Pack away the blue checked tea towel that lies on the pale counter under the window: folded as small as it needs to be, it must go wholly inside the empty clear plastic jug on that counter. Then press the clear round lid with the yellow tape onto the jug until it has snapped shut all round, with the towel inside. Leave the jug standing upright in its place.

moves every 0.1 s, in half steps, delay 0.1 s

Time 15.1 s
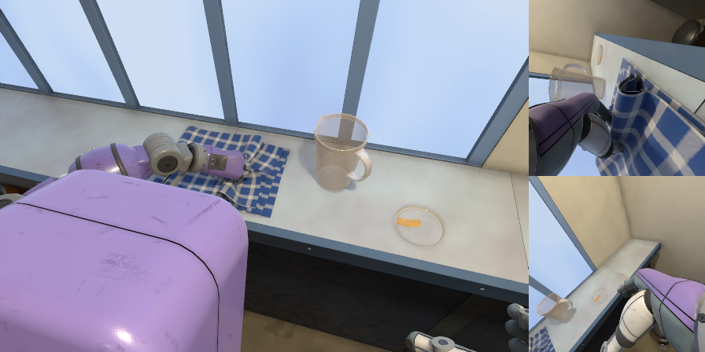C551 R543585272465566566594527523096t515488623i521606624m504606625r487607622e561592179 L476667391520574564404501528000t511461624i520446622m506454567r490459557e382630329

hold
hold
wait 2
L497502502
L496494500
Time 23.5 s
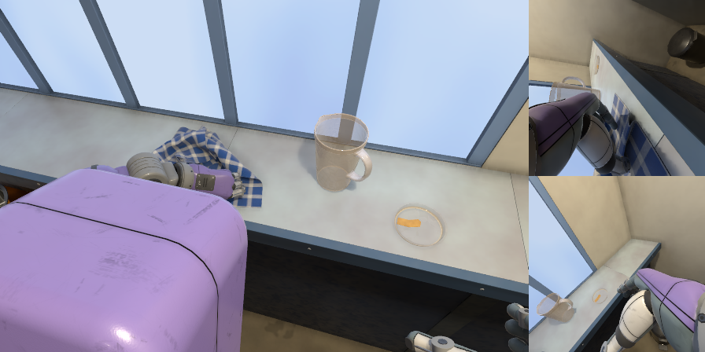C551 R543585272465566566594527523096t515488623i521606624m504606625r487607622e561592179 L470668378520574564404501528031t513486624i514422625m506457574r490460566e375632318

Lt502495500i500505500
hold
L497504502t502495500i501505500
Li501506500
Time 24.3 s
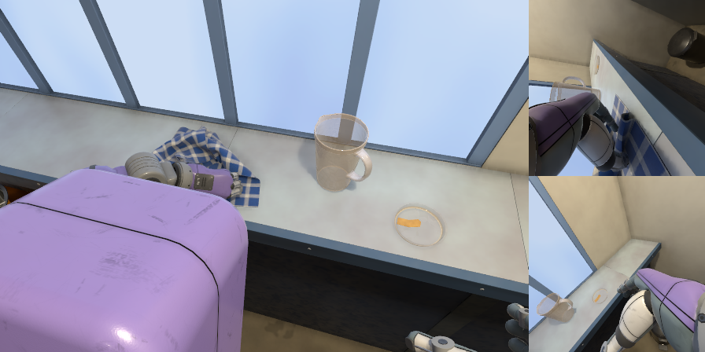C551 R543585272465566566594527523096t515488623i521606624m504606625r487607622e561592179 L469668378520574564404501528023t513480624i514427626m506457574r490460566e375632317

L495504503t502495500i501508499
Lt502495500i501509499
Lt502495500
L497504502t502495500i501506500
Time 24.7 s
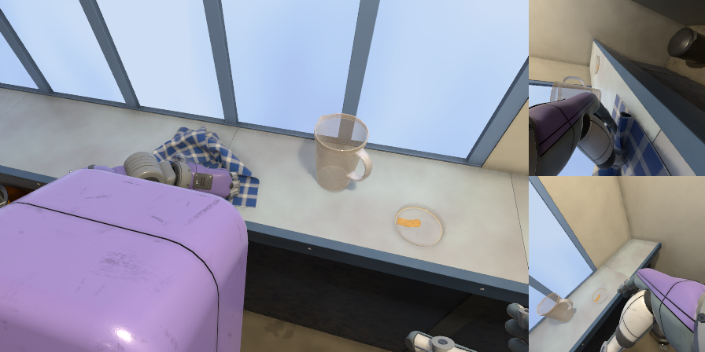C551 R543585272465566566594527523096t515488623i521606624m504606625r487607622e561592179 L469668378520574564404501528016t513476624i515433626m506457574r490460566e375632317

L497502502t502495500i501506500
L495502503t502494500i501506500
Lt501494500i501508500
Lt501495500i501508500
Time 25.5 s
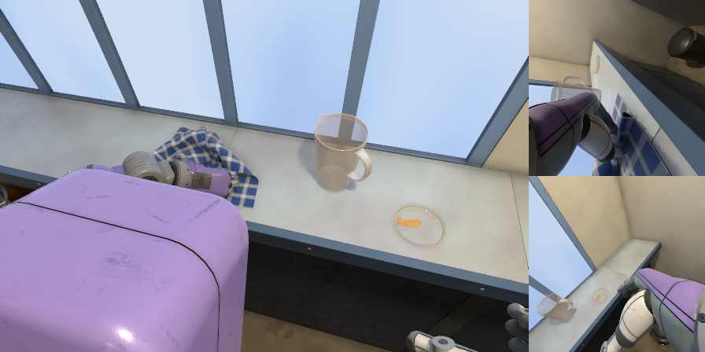C551 R543585272465566566594527523096t515488623i521606624m504606625r487607622e561592179 L468667379520574564404501528001t515465625i516442627m506457574r490460566e375632316

Lt500494500i501509498
hold
Lt500493499i501507498
hold
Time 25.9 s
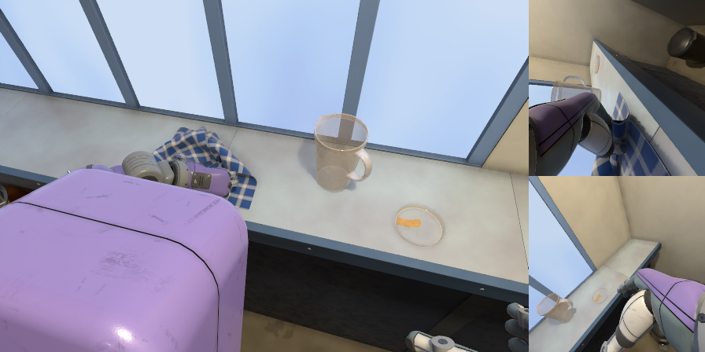C551 R543585272465566566594527523096t515488623i521606624m504606625r487607622e561592179 L468667379520574564404501528000t514464626i516448626m506457574r490460566e375632316

Lt503480493i503517493m500500498r500500498
Lt504470487i505528487m500500497r500500497
L500498500t505465483i506533482m500500497
L497490499m500500497r500500497
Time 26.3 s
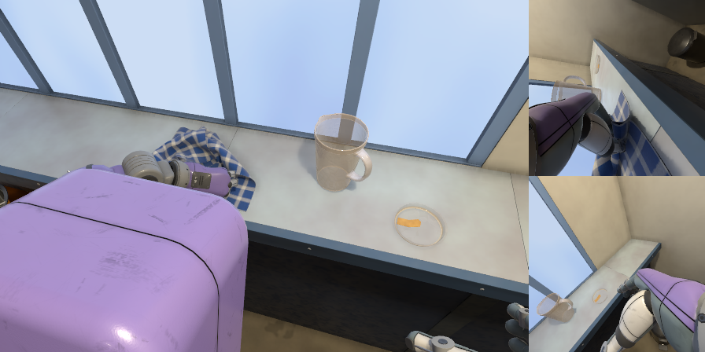C551 R543585272465566566594527523096t515488623i521606624m504606625r487607622e561592179 L468667379520574564404501528000t514463625i518449626m506457572r490460564e375632316

L497478502m500500497r500500497
L493472504t503473489i504524489m500500497
L483458507t502481493i502516493m500500497r500500497e497504495
L471446514m500500497e499504494
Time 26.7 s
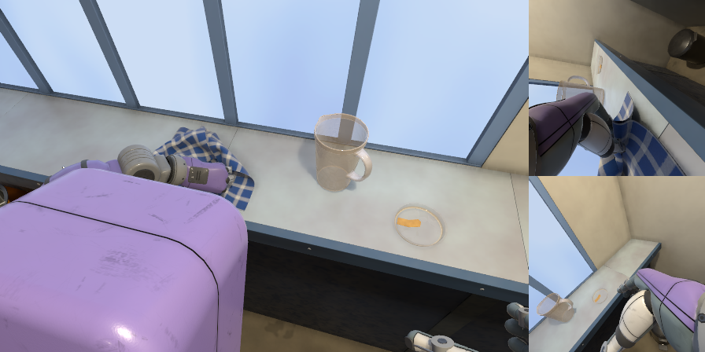C551 R543585272465566566594527523096t515488623i521606624m504606625r487607622e561592179 L467662379519574564404501528000t514463625i517449625m506457568r490460561e375631316

L459440521m500500497r500499497e498502492
L448444527t501479492i499519491m500500497
L440456531t502482494i497516493m500500497r500499498
L431476536t505480492i499519491m500499498r500499498
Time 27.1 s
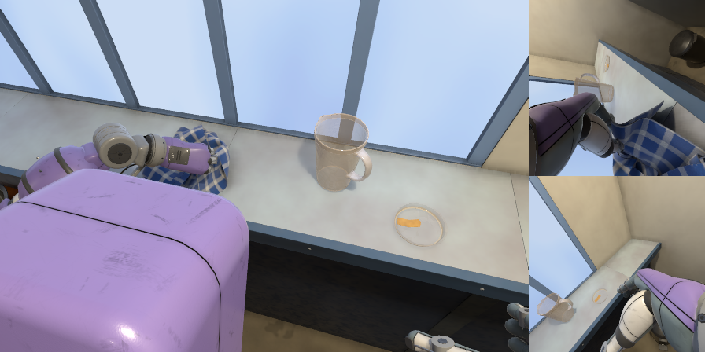C551 R543585272465566566594527523096t515488623i521606624m504606625r487607622e561592179 L458650384520574564404501528000t511460624i520449626m506457565r490459557e374632314

L427492538t506478492i502522490
L426502539t506484495i501517493m500499499r500499499
L426510536m500499499
L431518532
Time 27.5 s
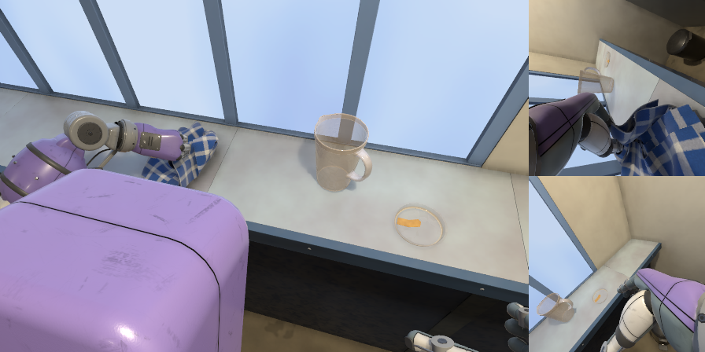C551 R542585272465566566594527523096t515488623i521606624m504606625r487607622e561592179 L442649391520574564404501528000t511460625i519449626m506455563r490458556e373634312

L437528526i499516493
L445536521t505483494
L456534515
L471526509
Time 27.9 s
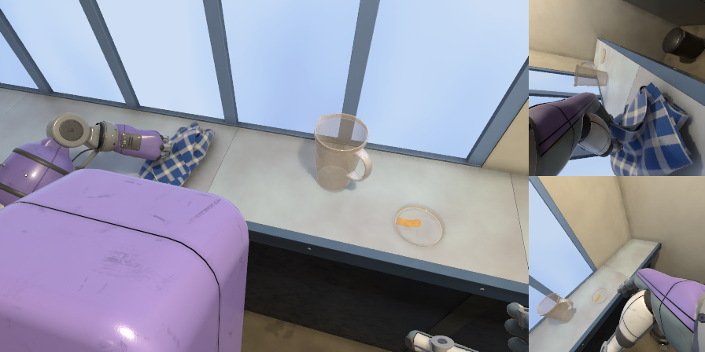C551 R542585272465566566594527523096t515488623i521606624m504606625r487607622e561592179 L429656397520574564404502528000t510460624i520450626m506455562r490457556e373638310

L484516504
hold
hold
hold
Lt506485495i500515494m500500501
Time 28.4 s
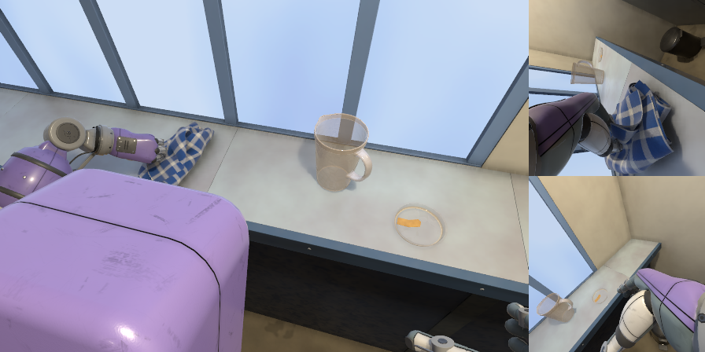C551 R543585272465566566594527523096t515488623i521606624m504606625r487607622e561592179 L427658397520574564404501528000t510460624i520450626m506455562r490457556e373639309

Lt505499499i498502499m500501504r500501503
L500498500t505519501i496475502m500501508r500502508
Lt506526501i496466501m500499508
Lt504530500i497468500m500501508r500501506
Lt501518499i499480497r500500504
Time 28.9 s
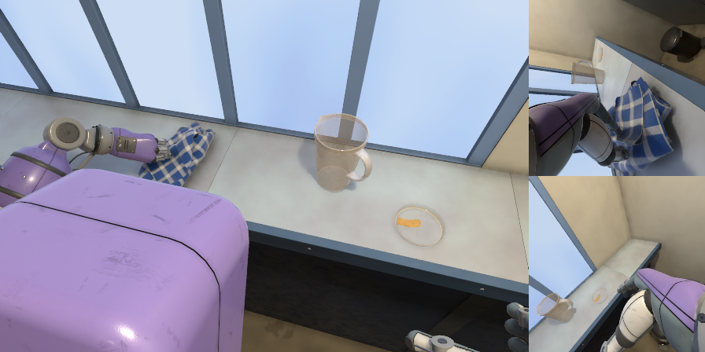C551 R543585272465566566594527523096t515488623i521606624m504606625r487607622e561592179 L427658397520574564404501528022t515478626i516426629m506455570r490459563e373638309

Li500494498m500500502
Lm500500501
hold
hold
hold
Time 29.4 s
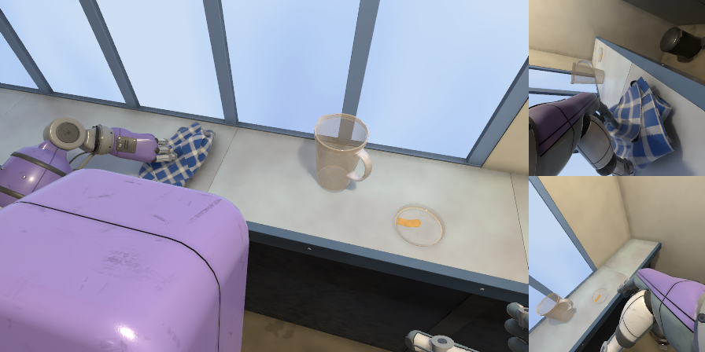C551 R543585272465566566594527523096t515488623i521606624m504606625r487607622e561592179 L427658397520574564404501528040t515491624i515416626m506456574r490459566e373638309

hold
L500498500
hold
L500496500
L504492503497500499500
L507486505494500501500
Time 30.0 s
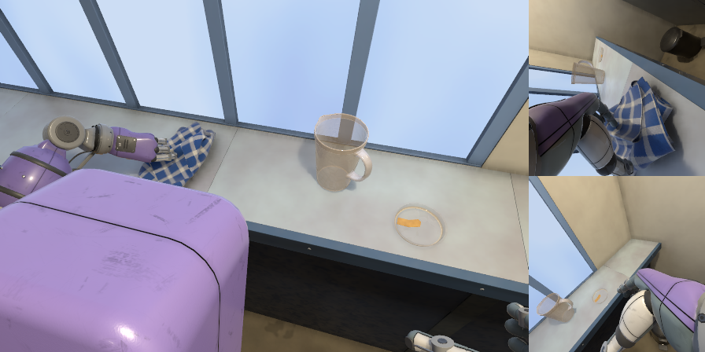C551 R542585272465566566594527523096t515488623i521606624m504606625r487607622e561592179 L427657398520575563404502528040t515491624i515416626m506456574r490459566e373638310

L511480508492500502500
L514476508489500501500
L515474510489500501500
L514476508491500500500
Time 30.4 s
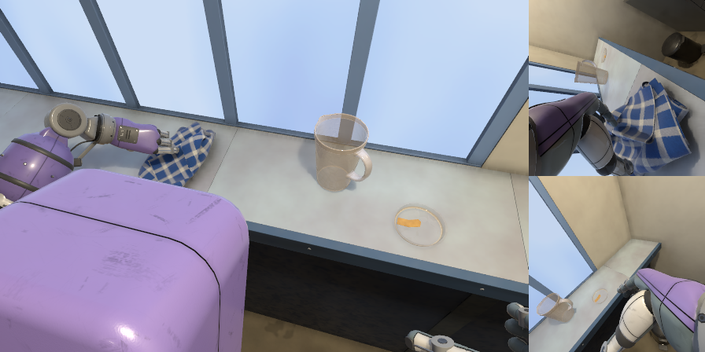C551 R543585272465566566594527523096t515488623i521606624m504606625r487607622e561592179 L430652399519579558404502528040t515491624i515416626m506456574r490459566e375633315

L511480508491500500500
L507486505
L504492503496500500500
L503498501
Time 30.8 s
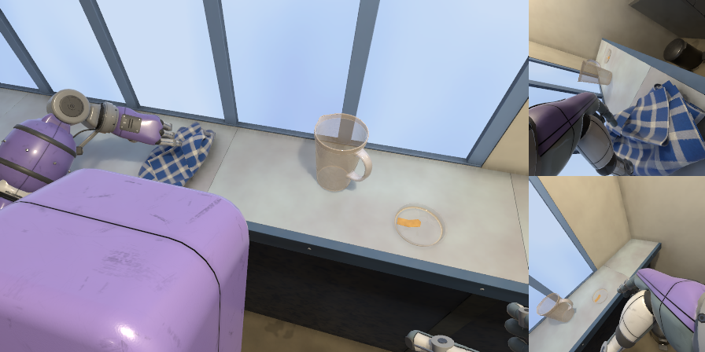C551 R543585272465566566594527523096t515488623i521606624m504606625r487607622e561592179 L431649400519582554404503528040t515491624i515416626m506456574r490459566e376631319

L500500500500500500500
L500500500
Li500499499
Lt500507500i500490498m500498507r500501502
Lt498522498i502478495m498483528r499497520
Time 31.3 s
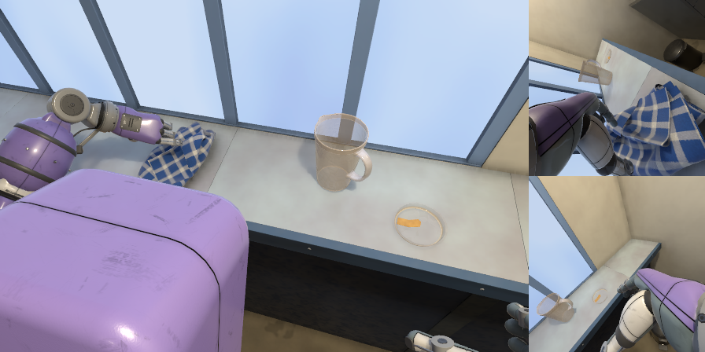C551 R543585272465566566594527523096t515488623i521606624m504606625r487607622e561592179 L431649400519582554404503528040t515491624i515416626m506456574r490459566e376631319

Lt498535490i504462486m497446540r497467545
Lt500535485i506464484m498424528r495429543
Lt499524485i504476487m500429506r498414518
Lt501512490i502490493
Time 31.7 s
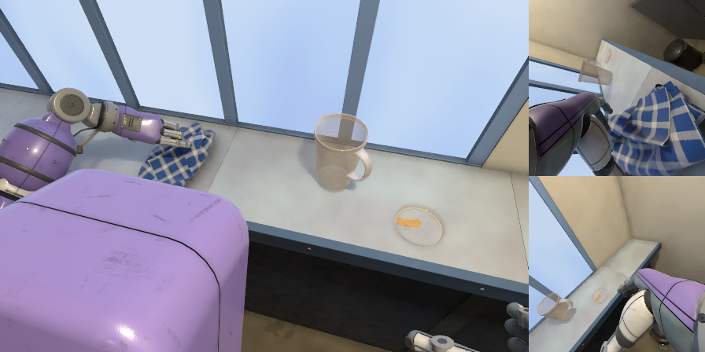C551 R543585272465566566594527523096t515488623i521606624m504606625r487607622e561592179 L431649400519582554404503528096t514528614i520376612m503397616r486415616e376631319

hold
Lt501502497m500496498r501492495
L501504502t501500499r501498499
L506512503i500501501
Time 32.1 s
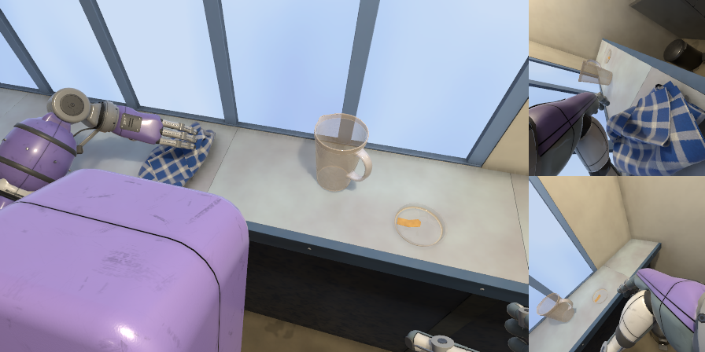C551 R543585272465566566594527523096t515488623i521606624m504606625r487607622e561592179 L431649400519582554404503528096t515536607i521371607m504370609r487370605e376631319

L513522507498500501500
L521540509495500503500e508510514
L525552511495500503500
L519554510
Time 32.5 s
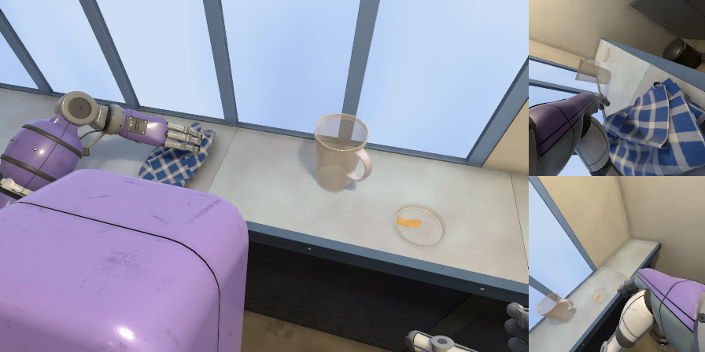C551 R542585272465566566594527523096t515488623i521606624m504606625r487607622e561592179 L434654401518583553404503528096t515535607i521371608m504370609r488370605e377632320

L509552504
L503550501
L500548500
L500540500
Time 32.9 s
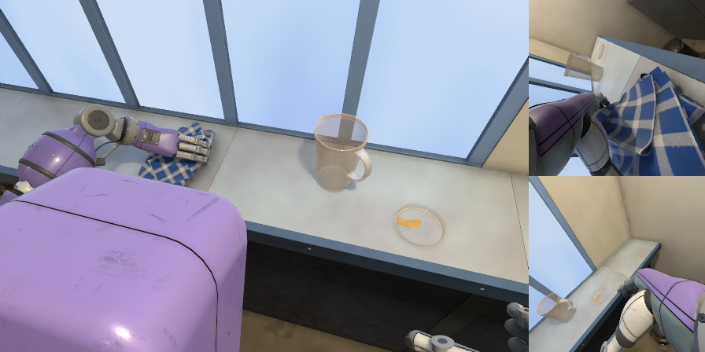C551 R543585272465566566594527523096t515488623i521606624m504606625r487607622e561592179 L436665402517584552404503528096t515535607i521372608m504370609r488370606e377634321

L500528500
hold
hold
Lt500500501
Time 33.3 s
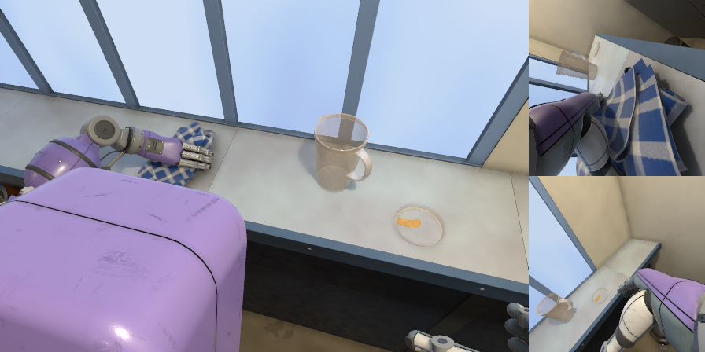C551 R543585272465566566594527523096t515488623i521606624m504606625r487607622e561592179 L436671403517584552404503528096t515535607i521372608m504370609r488370606e377636320

hold
Lt500498503i500504503m500504503r500505504
Lt500496504i500505504m500505504r500506505
L501500502t501495504i500505504m500505504
L501498502t501496504i500505504m500504504r500505504
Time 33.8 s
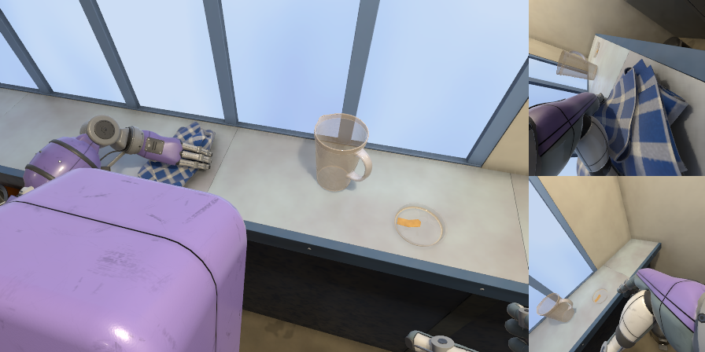C551 R543585272465566566594527523096t515488623i521606624m504606625r487607622e561592179 L436671402517584552404503528096t514534609i521374611m504374612r488375609e377636320

L499498503t501496503i501505504m500504504r500506504
L499498503t501496503i501505504m500504504r500506504
L500496504t501496503i501506504m500505504r499505504
Lt501496503i500507505m500506504r499505503
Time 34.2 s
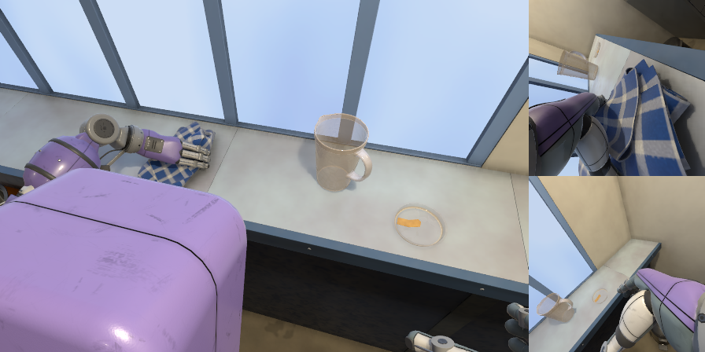C551 R543585272465566566594527523096t515488623i521606624m504606625r487607622e561592179 L436670403517584552404503528096t515531612i521378614m504379616r488381614e378636321

L502496503t500496503i500507505m500506504r500505503
Lt500496502i500507504m500506503r500505503
L500496504t500496502i500508504m500505503r500504503
Lt500495502i500508504m500505503r500504503
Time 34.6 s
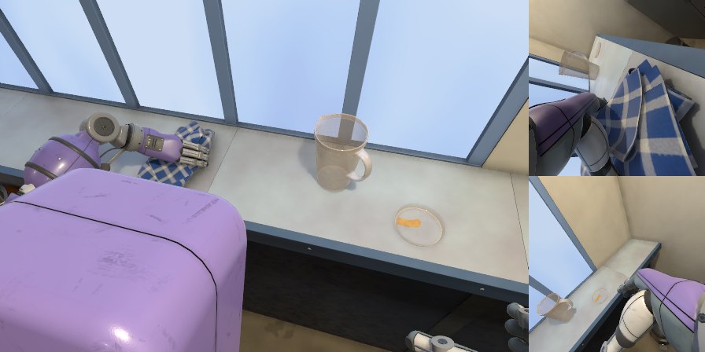C551 R543585272465566566594527523096t515488623i521606624m504606625r487607622e561592179 L437669403518584552404503528096t515525616i521385619m504387621r488387618e378635321

L499496503t500496503m500504503r500505503
Lt500496503i501505503m500505503r500506503
L499498503t500496502i501505503m500505502r500506502
L501498502t500496502i500505503m500506501r500506501
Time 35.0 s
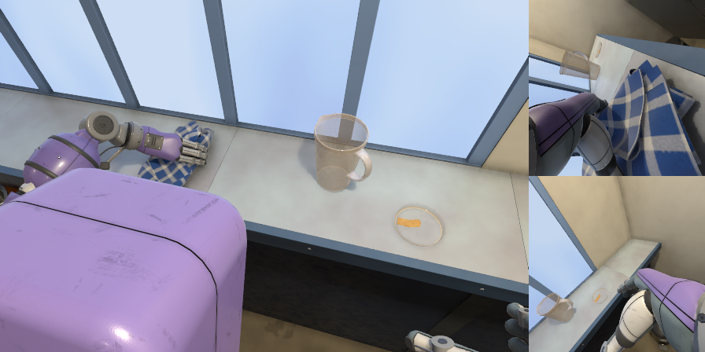C551 R543585272465566566594527523096t515488623i521606624m504606625r487607622e561592179 L437668404518584552404503528096t515521619i521390622m504391624r488392621e378635322

L501498502t500494504i500507503m500505501r500505500
L501498502i500507502m500504500r500505500
L500498504t500495503m500506500r500505500
Lt500493503r500505500
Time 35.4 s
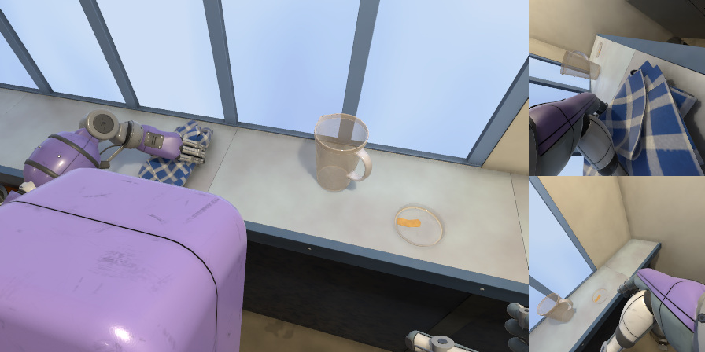C551 R543585272465566566594527523096t515488623i521606624m504606625r487607622e561592179 L437668404518584552404503528096t515516622i521396625m504397625r488399622e378635322

Li500506500m500506500r500505500
L501500502t500494502i500507501m500506501r500505500
Li500507501m500506500r500505500
L499500503t500493501i501507501m500505500r500505500
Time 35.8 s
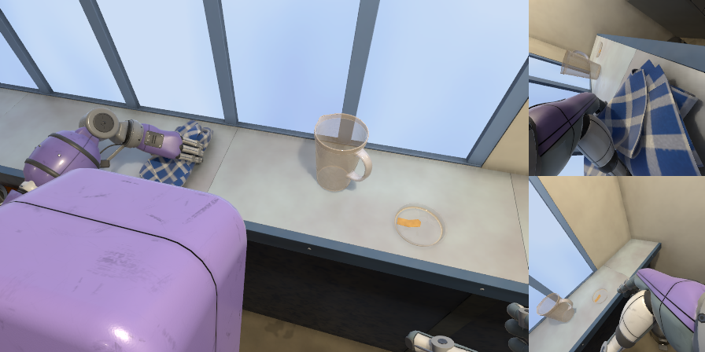C551 R543585272465566566594527523096t515488623i521606624m504606625r487607622e561592179 L437667404518584552404503528092t515510624i520401625m504404625r488405622e378635322

L499500503m500505500r500505500
Li501506500m500505500r500505500
Lt500495500i500505500m500505500r500505500
Lt500495500i500506500m500505500r500505500
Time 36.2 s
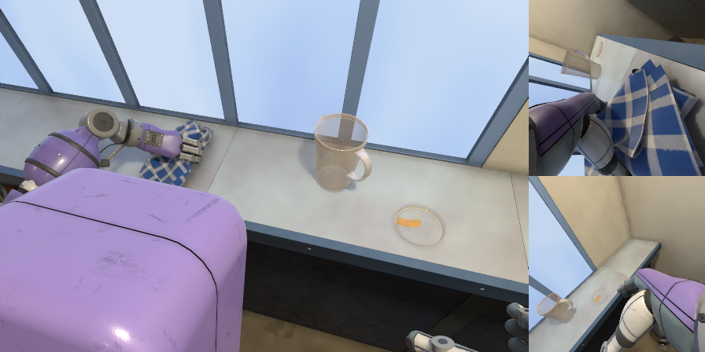C551 R543585272465566566594527523096t515488623i521606624m504606625r487607622e561592179 L437667405518584552404503528082t514505624i521406625m504409625r488411622e378635323

Lt501494500i500506500m500505500r500505500
Lt501494500i501507500m500505500r499505500
Lt500494500i501507500m500505500r499505500
Lt500493500i501507500m500505500r500505500
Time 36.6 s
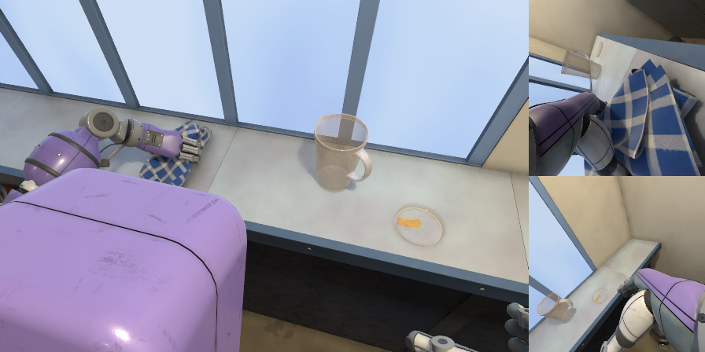C551 R543585272465566566594527523096t515488623i521606624m504606625r487607622e561592179 L437667405518584552404503528072t515499624i521411625m504414625r487417622e378635323

Lt500493500i500507500m500505500r500505500
Lt500493501m500505500r500505500
Lt500493501i500507501m500505500r500505500
Lm500505500r500505500
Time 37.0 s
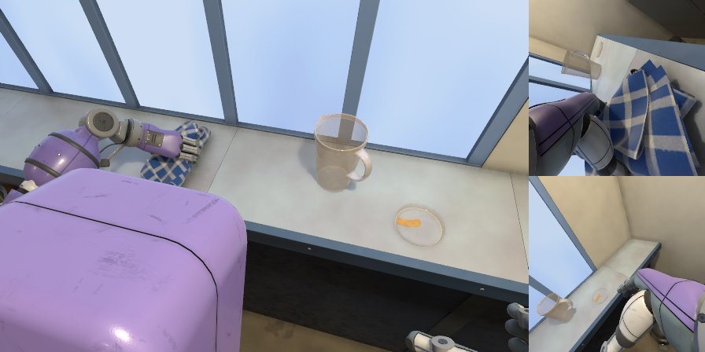C551 R543585272465566566594527523096t515488623i521606624m504606625r487607622e561592179 L437667405518584552404503528063t514495624i520416625m504419625r487423622e378635323

Lm500505500r500505500
Lm500505500r500505500
Li501504500m500505500r500505500
Li501504500m500506500r500505500
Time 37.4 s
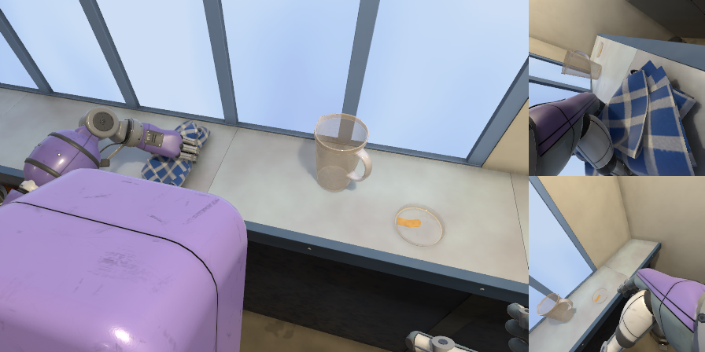C551 R543585272465566566594527523096t515488623i521606624m504606625r487607622e561592179 L437667405518583552404503528058t514493625i520418626m503422626r487427622e378635323

Lr500505500
Lt501496500i501504500m501506500r500506500
Li500499500m501506500r500506500
Lm501506500r500506500
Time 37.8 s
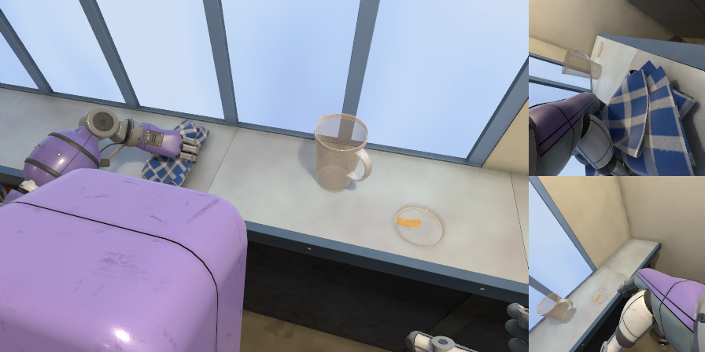C551 R543585272465566566594527523096t515488623i521606624m504606625r487607622e561592179 L437667405518583552404503528054t514492625i521419626m504427626r487433622e378635323

Lt501495500m500506500r500506500
L501504502m500506500r500506500
Lt500494500m500506500r500506499
Lt500494500m500507500r500507499
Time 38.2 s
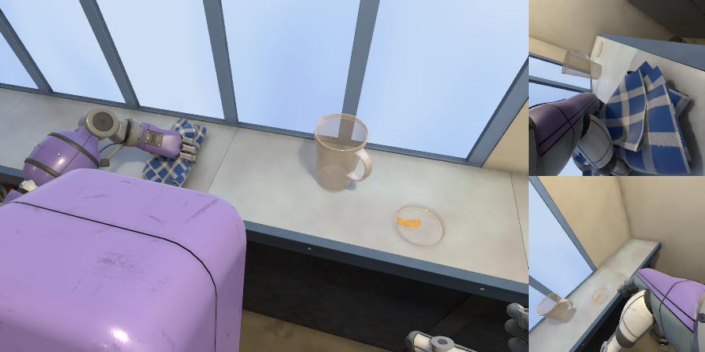C551 R542585272465566566594527523096t515488623i521606624m504606625r487607622e561592179 L437667405518583552404503528049t515490625i520418626m504433626r487439622e378635323

Lt500493500m500507499r500507499
Lm500507499
Lt501497500m500508499r500506500
Lr501506500
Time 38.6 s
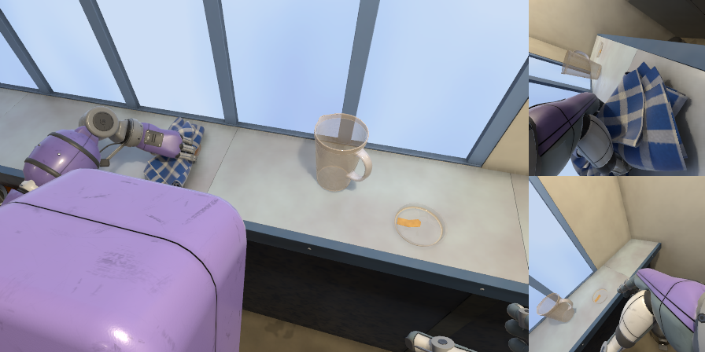C551 R543585272465566566594527523096t515488623i521606624m504606625r487607622e561592179 L437667405518584552404503528043t515487625i520418626m504439626r487446622e378635323

Lm500507499r501506500
Lm501508499r501505499
Lm501508499r500504499
Lt501485498i501506499m501505497r500486499
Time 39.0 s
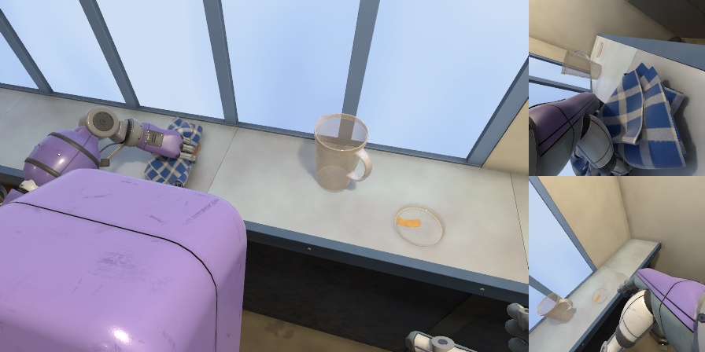C551 R543585272465566566594527523096t515488623i521606624m504606625r487607622e561592179 L437667405518583552404503528043t515489625i520418626m504444627r488451622e378635323

Lt502472495i500513498m501508495r500486500
Lt503462490i500520497m501511494r500488500
Lt502469491i500517497m500512495r500498500
Lt502476492i500513498m500513496r500504500
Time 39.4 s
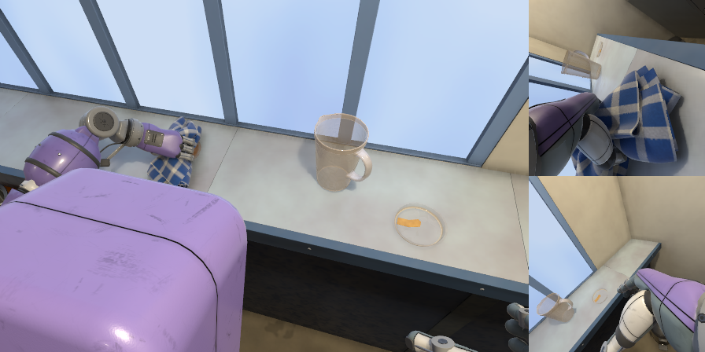C551 R543585272465566566594527523096t515488623i521606624m504606625r487607622e561592179 L437667405518583552404503528012t517466621i520433624m504446625r487438622e378635323

Lt501480493i500510498m501515495r500506500
L500504500498500501500t501480492i500509498m502517494r500506500
Lt501478491i500510497r500506500
Lt500476491
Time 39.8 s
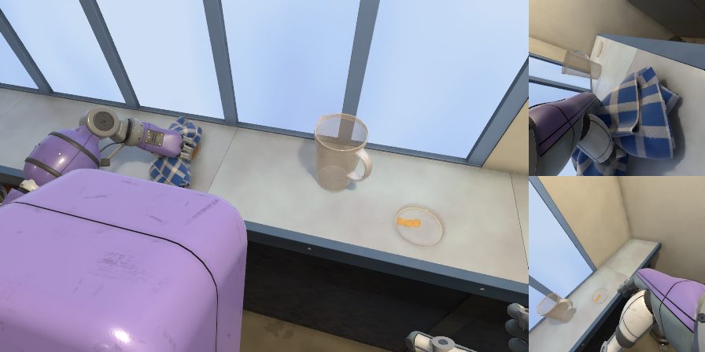C551 R543585272465566566594527523096t515488623i521606624m504606625r487607622e561592179 L437666405518583552404503528008t518466622i521438623m506447627r487444622e378634323

Lr500503500
Lt500475490i500508497r500503499
Li500509498
L497504499i500509497
L497494499497498499500
L498484501498496497500t500474489i500510496r500503500
